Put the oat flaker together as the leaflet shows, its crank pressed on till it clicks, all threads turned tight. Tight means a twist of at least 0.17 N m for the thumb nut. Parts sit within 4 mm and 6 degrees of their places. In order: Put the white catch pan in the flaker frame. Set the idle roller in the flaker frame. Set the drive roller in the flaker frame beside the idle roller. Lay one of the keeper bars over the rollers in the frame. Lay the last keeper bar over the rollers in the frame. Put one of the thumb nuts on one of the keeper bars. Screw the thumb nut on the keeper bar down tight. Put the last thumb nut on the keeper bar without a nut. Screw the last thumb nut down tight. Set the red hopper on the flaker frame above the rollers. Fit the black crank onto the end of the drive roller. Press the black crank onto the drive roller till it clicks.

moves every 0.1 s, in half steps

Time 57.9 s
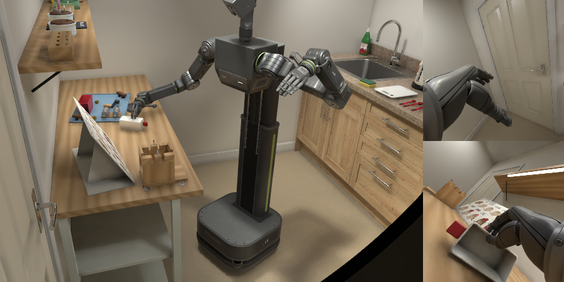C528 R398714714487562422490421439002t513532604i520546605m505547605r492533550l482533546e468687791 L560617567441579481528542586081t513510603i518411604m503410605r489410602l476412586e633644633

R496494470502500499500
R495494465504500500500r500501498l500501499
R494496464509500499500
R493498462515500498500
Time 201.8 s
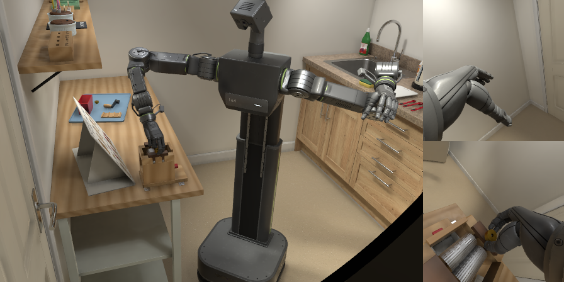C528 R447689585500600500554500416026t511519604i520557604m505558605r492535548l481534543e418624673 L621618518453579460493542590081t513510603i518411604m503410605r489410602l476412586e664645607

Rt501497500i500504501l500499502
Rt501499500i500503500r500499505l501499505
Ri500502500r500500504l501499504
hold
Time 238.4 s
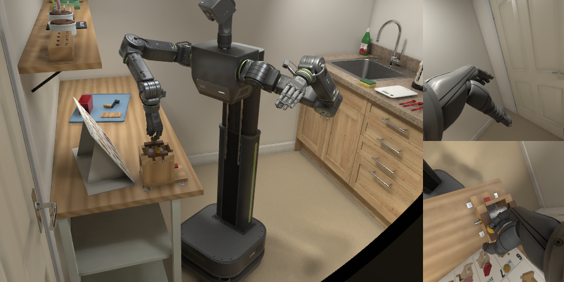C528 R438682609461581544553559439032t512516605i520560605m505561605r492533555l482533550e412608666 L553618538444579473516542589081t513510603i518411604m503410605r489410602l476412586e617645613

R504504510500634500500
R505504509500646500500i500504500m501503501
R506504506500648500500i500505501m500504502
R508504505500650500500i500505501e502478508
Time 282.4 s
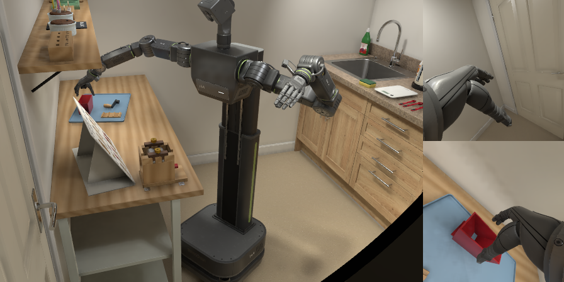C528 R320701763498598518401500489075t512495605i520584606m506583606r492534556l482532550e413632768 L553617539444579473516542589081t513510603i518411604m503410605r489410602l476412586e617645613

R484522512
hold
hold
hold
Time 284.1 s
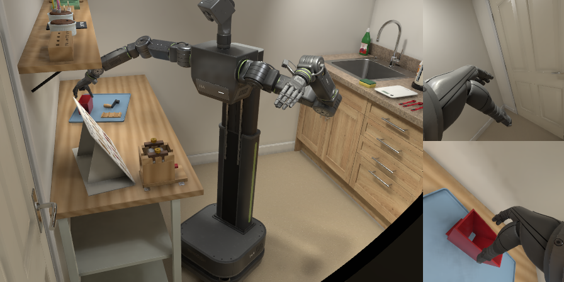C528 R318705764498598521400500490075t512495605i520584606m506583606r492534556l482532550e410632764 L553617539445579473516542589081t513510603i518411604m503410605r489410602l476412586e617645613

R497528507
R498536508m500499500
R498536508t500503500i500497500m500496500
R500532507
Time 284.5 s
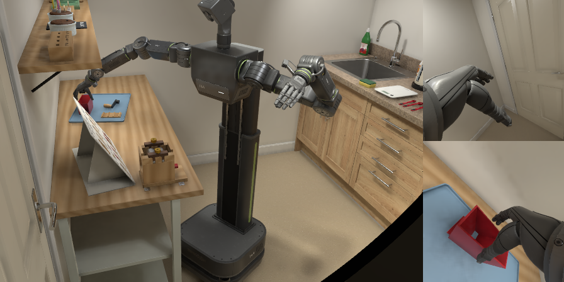C528 R317710765498598521400500490074t512496605i520583606m506582606r492534556l482532550e408633761 L553617539445579473516542589081t513510603i518411604m503410605r489410602l476412586e617645613

R501520506i500497499m500496499
R500510504t500502499i500497499m500496499
Rt500502500i500497500m500495500
Rt500503499i500495500m500495500
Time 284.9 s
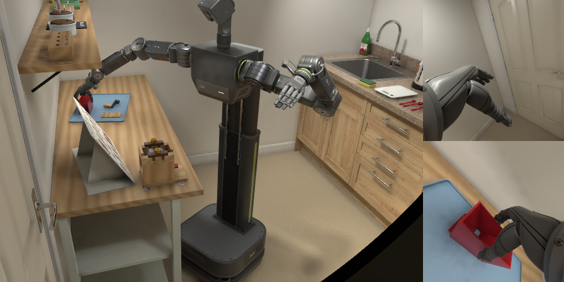C528 R317713766498598521400500490065t513500605i519578605m506577605r492534556l482532550e406634759 L553617539445579473516542589081t513510603i518411604m503410605r489410602l476412586e617645613

Rt500504500i500494500m500495500
Rt500504500m500495500
Rt500505500i500495500m500495500
Rt500501500i500495500m500501500
Ri500499500m500499500
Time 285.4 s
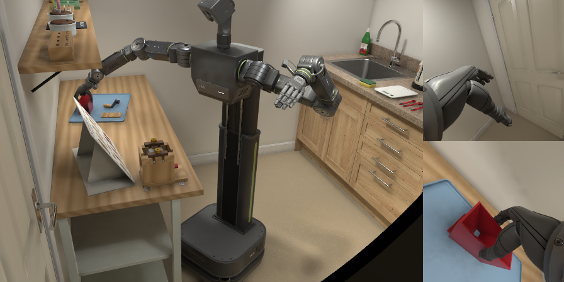C528 R317713766498598521400500490058t513502604i520572605m506573605r492534556l482532550e406634759 L553617539445579473516542589081t513510603i518411604m503410605r489410602l476412586e617645613

Rt500510500i500497500m500496499r499500499
Rt501520500i500492500m500491499r500500497l500500498
Rt501526498i499489499m500489498
R503492501t501524498i499488499m499488498l501500498
R503480501t501524497i499487499m499487498r500500498l501500498
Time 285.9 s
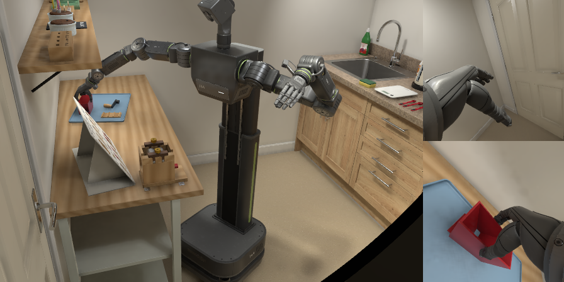C528 R317713766498598521400500490055t512504605i520572605m506572605r492534553l483532548e406634759 L553617539445579473516542589081t513510603i518411604m503410605r489410602l476412586e617645613

R503466501r500500498
R503454498r500500498l500500498
R513450487498496501500
R527452464497488499500r499500498l500500498
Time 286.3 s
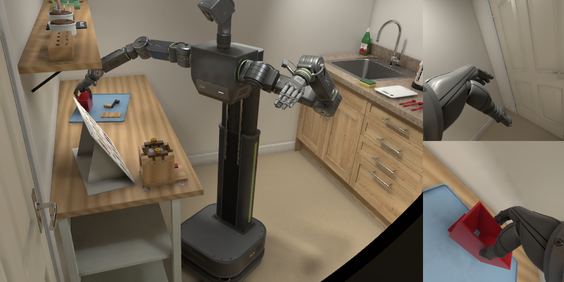C528 R318707765498598521401500490054t513504605i520571605m505571605r492534551l483533546e409633763 L553617539445579473516542589081t513510603i518411604m503410605r489410602l476412586e617645613

R547452438497480499500
R565450408497470499500
R579444388496464500500r500501498l500501499
R587440374496460500500
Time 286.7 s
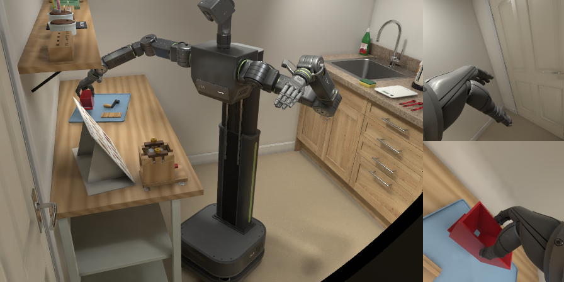C528 R326700753496598519403500476054t513504604i520571605m505571605r492534549l482533544e417631772 L553617539445579473516542589081t513510603i518411604m503410605r489410602l476412586e617645613

R591438369496458500500
R591436366497456499500
R591438366497456499500
R591438366497456499500
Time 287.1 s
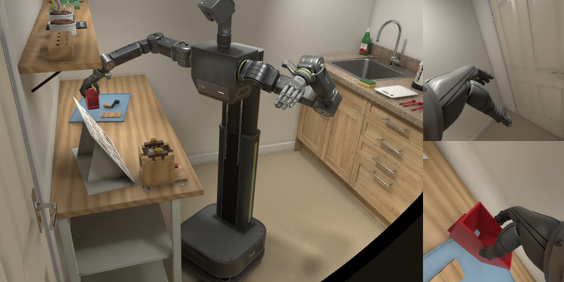C528 R339690732491598516411499455054t513504604i520571605m505571605r492534548l482534544e424629777 L553617539445579473516542589081t513510603i518411604m503410605r489410602l476412586e617645613

R591440366496456498500e508498505
R591440366498456497500e498500497
R593442365498458497500e488506491
R593442365499458498500
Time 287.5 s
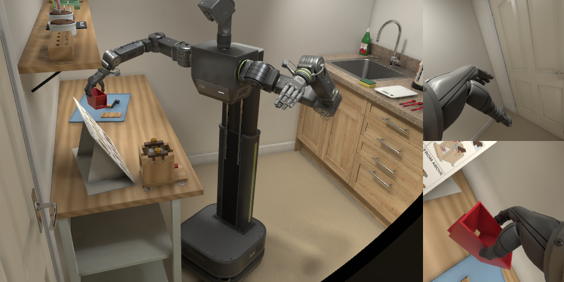C528 R353680711488598513423499436054t513504604i520571605m505571605r492534548l482534544e424629777 L553617539444579473516542589081t513510603i518411604m503410605r489410602l476412586e617645613

R594446367499458498500
R596446366499456498500
R596448366499456498500
R597452365499458498500
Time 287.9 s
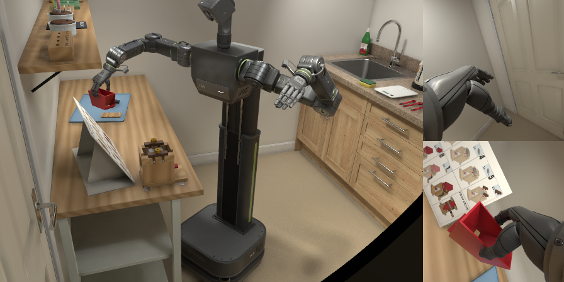C528 R367671690485598510440499420054t513504604i520571605m505571605r492534548l482534544e418629772 L553617539445579473516542589081t513510603i518411604m503410605r489410602l476412586e617645613

R597454365499458498500
R600458365499458498500
R601460367499458498500
R604464368499458498500
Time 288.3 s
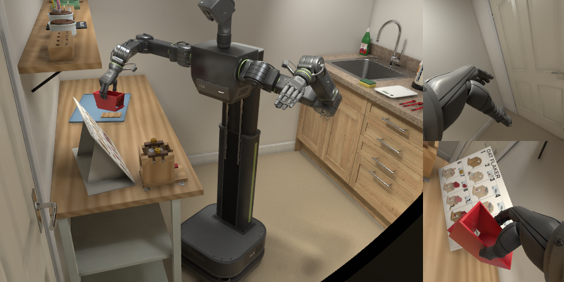C528 R382665668483598506460499409054t513504604i520571605m505571605r492534548l482534544e408628761 L553617538445579473516542589081t513510603i518411604m503410605r489410602l476412586e617645613

R604468368498460501500e432486387
R605472369498460501500e439480375
R605478369498460501500
R607484373500460500500
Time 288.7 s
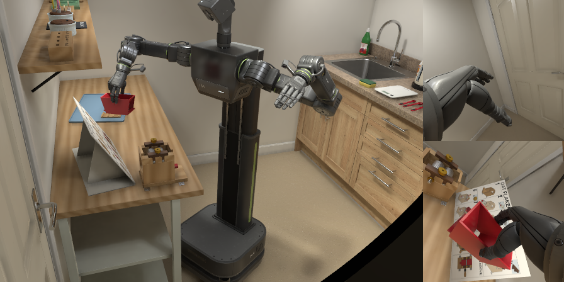C528 R398660646482598502481499402054t513504604i520571605m505571605r492534548l482534544e397625742 L553618538445579473516542589081t513510603i518411604m503410605r489410602l476412586e617645613

R609488372501460502500
R612494372499462503500
R613502374498462501500e490490342
R614510376498464501500e503492341
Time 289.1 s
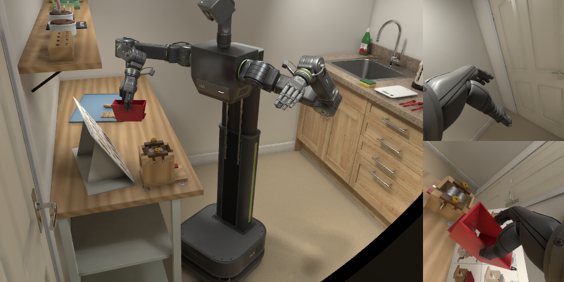C528 R415659625481598499502500400054t513504604i519571605m505571605r492534548l482534544e392623718 L553618538445579473516542589081t513510603i518411604m503410605r489410602l476412586e617645613

R616518379498464501500e513496349
R615526382498464501500e526504348
R610536390499468503500e533510360
R600542403498472501500
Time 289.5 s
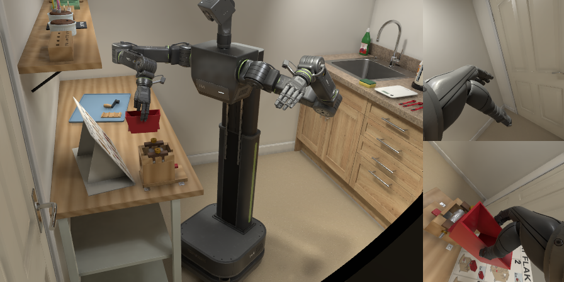C528 R433662606480598496521500402054t513504604i520571605m505571605r492534548l482534544e395623693 L553618538445579473516542589081t513510603i518411604m503410605r489410602l476412586e617645613

R579546426498478501500
R552542454
R529534478498492501500
hold
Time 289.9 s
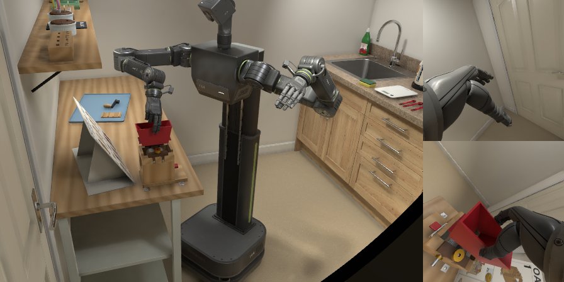C528 R444669596480598494530500405054t513504604i520571605m505571605r492534548l482534544e399626681 L553618538444579473516542589081t513510603i518411604m503410605r489410602l476412586e617645613

hold
hold
hold
hold
hold
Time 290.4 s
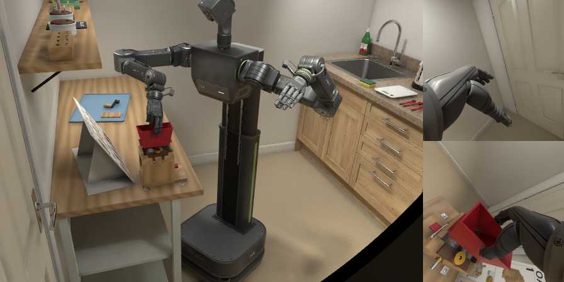C528 R444671595480598493531500405054t513504604i520571605m505571605r492534548l482534544e399627680 L553618538444579473516542589081t513510603i518411604m503410605r489410602l476412586e617645613

hold
R497498507
hold
hold
R498498504
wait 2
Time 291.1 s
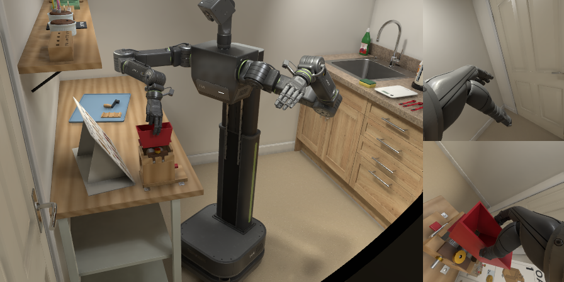C528 R444671596480598493531500405054t513504604i520571605m505571605r492534548l482534544e399627681 L553618538444579473516542589081t513510603i518411604m503410605r489410602l476412586e617645613

hold
R502504503
R503510505500498500500
R505518504
R503522505
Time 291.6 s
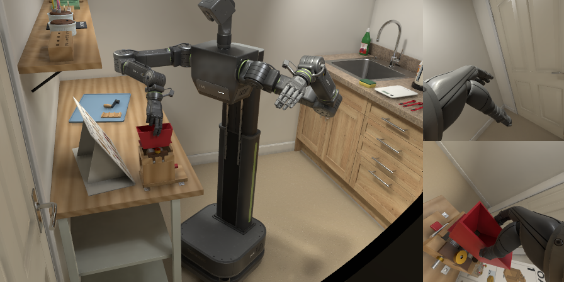C528 R444672596480598493532500405054t513504604i520571605m505571605r492534548l482534544e399628681 L553618538444579473516542589081t513510603i518411604m503410605r489410602l476412586e617645613

R502524503
R502522503
hold
R499506503
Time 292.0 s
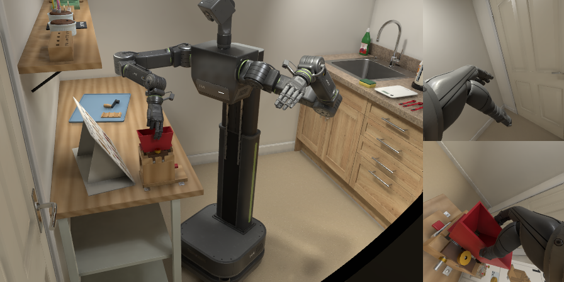C528 R444676596480598493532500405054t513504604i520571605m505571605r492534548l482534544e399630680 L553618538444579473516542589081t513510603i518411604m503410605r489410602l476412586e617645613

hold
hold
hold
R500504504
R500508504499500503500t500524497m501488498r500501499l500501499
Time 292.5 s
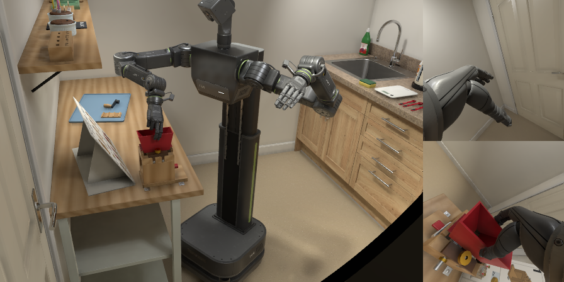C528 R444676596480598493532500405054t513504604i520571605m505571605r492534548l482534544e399630681 L553618538444579473516542589081t513510603i518411604m503410605r489410602l476412586e617645613

R500512504
R499512503t500518499i499491500m500491499
Rt500506500i499497500m499497500l500500501
R501504502t501500500i500501500m499500500r500499501
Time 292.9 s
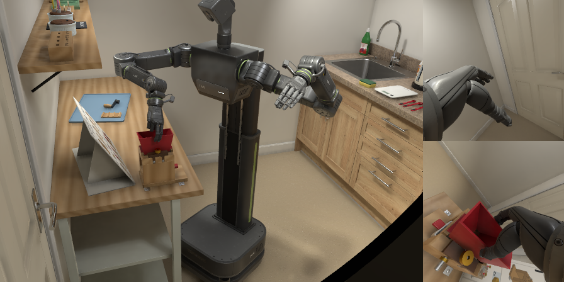C528 R444678596479597493532500405055t512504604i519572605m506572605r492535547l482535543e399631680 L553618538444579473516542589081t513510603i518411604m503410605r489410602l476412586e617645613

Rt500499500i500501500m499501500
R499502503t500499500i500502500m500502500l500499500
Rt500498500i500503500m500503500
Rt501495500i500506500m500506500r500500501l500499501
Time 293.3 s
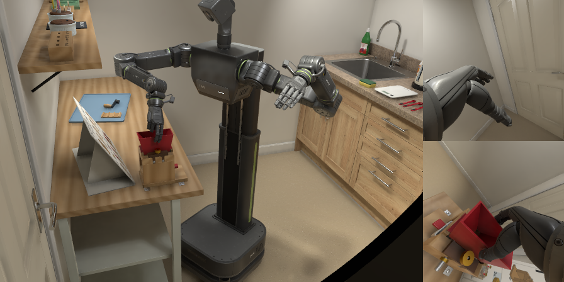C528 R444679596479597493532500405060t512501604i519574605m505574605r492534548l482534544e400631680 L553618538444579473516542589081t513510603i518411604m503410605r489410602l476412586e617645613

Rt501492500i500510500m500510500r500500503
R500498504t500495500m500508500l501499504
Ri500504500
Rr500501503
